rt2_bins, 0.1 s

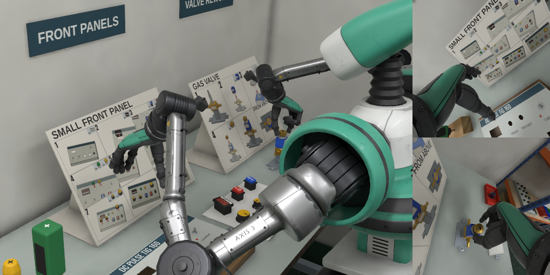R 479 -383 118, -1 0 -100, -32 -95 0, 19, tips 16 23 124, 15 71 125, 7 44 74, -10 40 66, -21 39 60. L 469 249 210, 0 0 -100, -100 0 0, 96, tips 15 12 123, 21 -106 124, 4 -106 125, -13 -107 122, -28 -104 102. Base. Camera -283 1006 779, 56 -72 -41, -78 -62 4

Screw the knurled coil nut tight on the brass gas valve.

0 129 128 128 130 128 168 205 128 128 128 128 128 128 128 128 128 128 128 128 128 128 128 128 128 128 128 128 128 0 128 128 128 128 128 128 128 128 128 128 128 128 128 128 128 128 128 128
